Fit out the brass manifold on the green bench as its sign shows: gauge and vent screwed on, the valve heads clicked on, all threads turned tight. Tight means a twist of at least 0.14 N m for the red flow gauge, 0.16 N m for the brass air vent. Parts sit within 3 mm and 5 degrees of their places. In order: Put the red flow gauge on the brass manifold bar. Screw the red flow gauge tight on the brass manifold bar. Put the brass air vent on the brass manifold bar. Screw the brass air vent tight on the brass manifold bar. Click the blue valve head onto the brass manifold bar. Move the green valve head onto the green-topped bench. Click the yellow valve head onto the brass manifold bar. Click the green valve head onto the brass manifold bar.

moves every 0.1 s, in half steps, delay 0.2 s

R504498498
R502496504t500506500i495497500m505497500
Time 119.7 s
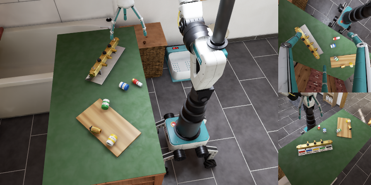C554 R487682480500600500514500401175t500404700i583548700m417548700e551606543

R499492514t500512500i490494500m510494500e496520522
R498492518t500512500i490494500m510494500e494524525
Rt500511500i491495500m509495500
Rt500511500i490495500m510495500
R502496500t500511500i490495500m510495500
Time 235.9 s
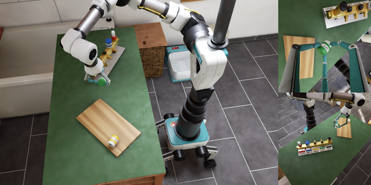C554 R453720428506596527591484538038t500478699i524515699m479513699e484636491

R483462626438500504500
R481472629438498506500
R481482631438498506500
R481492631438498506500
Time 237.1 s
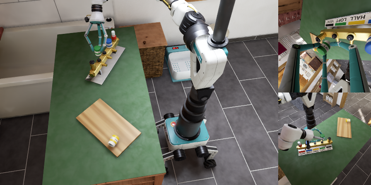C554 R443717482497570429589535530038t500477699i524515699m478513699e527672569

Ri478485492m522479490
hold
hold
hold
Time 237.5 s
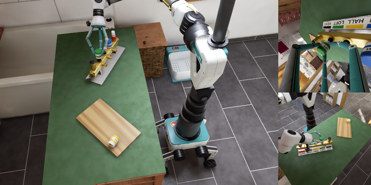C554 R443723483496568427588537529038t500477699i523515699m478512699e529675570

hold
Ri480484492
hold
R504496496
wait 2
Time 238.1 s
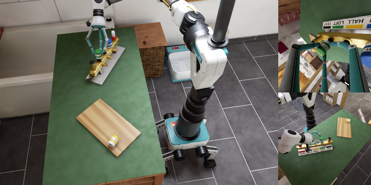C554 R443723483496568427589536529038t500477699i523514699m478512699e529675570

hold
R502496498
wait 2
R502498498
R500502496502500498500
R497506494504500496500
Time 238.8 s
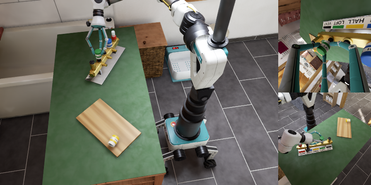C554 R443723482496568427589536529038t500477699i523514699m478512699e529675570

R495510494506500495500t499520494i481485493m523480490
R498510496
R502510498502500498500
R504510498
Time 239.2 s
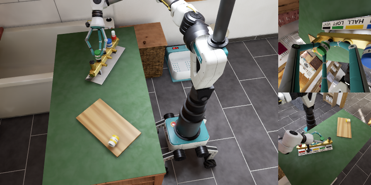C554 R442724482497569428589534530038t500477699i524514699m478512699e527675569

R504510498
R502510498
R502510498
R502510498
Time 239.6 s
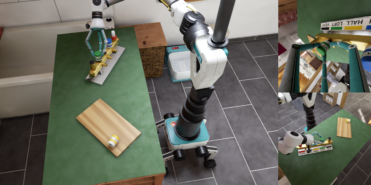C554 R442727482498570428590533530038t500477699i524514699m478512699e526675569

R504512498
R504512498
R504514498t499521494i483485494
R502518498
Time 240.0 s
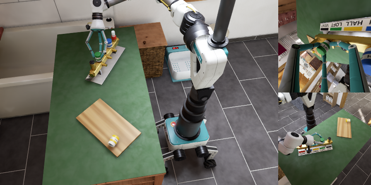C554 R442729482498570428589533530038t500476699i523513699m477511699e526676569

R502520498
R502522498
R504522498t499522493i486486494m525484490
Rt499523493i487485495
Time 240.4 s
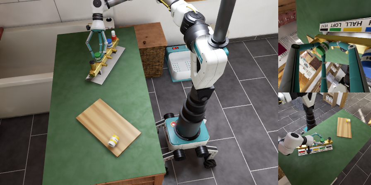C554 R442730482498569428589534529038t500475699i521513698m476508699e526676569

hold
hold
R502512496t499519495i491489497m521488493
R502510496t500507498i496496499m508495498
R502508496t500499500i501500500m499500500
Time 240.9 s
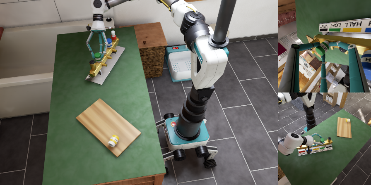C554 R442731482497569428589534529038t500474699i521512698m476508698e527676569

R502504496t500499500i501501500m499500500
R502490496t500499500i503501501m500501500
R503468494t500498500i505502501m500501500
R503432492500500502500t500497500i505502501m499501500
R505402485501498506500t500498500i503501500e500476500
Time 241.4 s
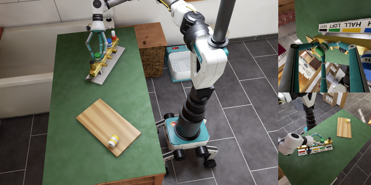C554 R442731482498570428590533530042t500472699i521513697m473510699e526676569

R513400452501494514500i500499500e498470498
R523416413502490522500
R532442378503488528500i494496499
R538464357503488528500i490495498
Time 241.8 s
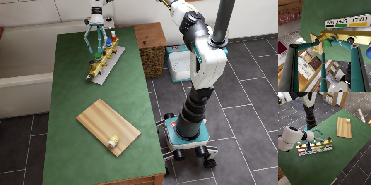C554 R442719480497570429588536531051t500470699i530517699m472510699e526673569

R539482353505490528500i497499500m500502500
R537490351505490526500i501501501m500504500
R537498351504490524500t500499500i503502501e448474465
R537502349502490524500i503502501m501503500
